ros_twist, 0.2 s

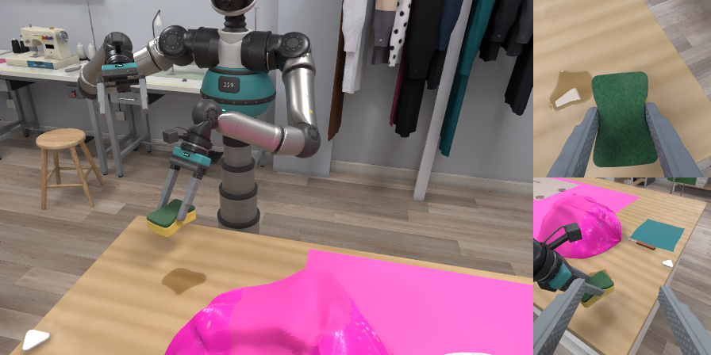R 421 -139 285, 77 45 -45, 49 -87 -5, 80. L 521 5 100, 55 -20 -81, -34 -94 1, 49. Camera 1210 372 601, -86 -19 -48, -23 97 2

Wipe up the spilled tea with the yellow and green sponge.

right_twist: {linear: {x: 0.000, y: 0.000, z: 0.000}, angular: {x: 0.00, y: 0.00, z: 0.00}}
right_gripper: {position: 0.080}
left_twist: {linear: {x: 0.034, y: 0.037, z: -0.015}, angular: {x: 0.00, y: 0.01, z: -0.05}}
left_gripper: {position: 0.048}
